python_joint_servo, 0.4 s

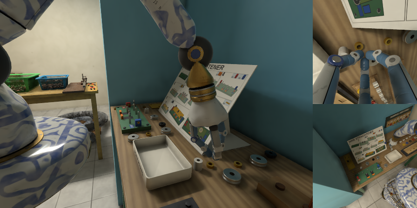R joints -14 36 -28 114 28 21 18, 534 -96 48, 23 -13 -96, 61 -75 25, 5, tips 0 -11 147, 9 5 146, -9 5 147. Torso joints 535. Base. Camera 281 -360 280, 32 90 -29, 94 -33 1
arm.servo_j([-0.244, 0.623, -0.484, 1.987, 0.485, 0.374, 0.319])
arm.gripper.move(0.005)
arm.move_thumb(0.000, -0.011, 0.147)
arm.move_index(0.009, 0.005, 0.146)
arm.move_middle(-0.009, 0.005, 0.147)
torso.move(0.535)
base.move(0.000, 0.000, 0.000)

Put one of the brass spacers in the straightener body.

arm.servo_j([-0.268, 0.608, -0.504, 1.992, 0.472, 0.392, 0.334])
arm.gripper.move(0.010)
arm.move_thumb(0.000, -0.014, 0.147)
arm.move_index(0.012, 0.007, 0.146)
arm.move_middle(-0.012, 0.007, 0.147)
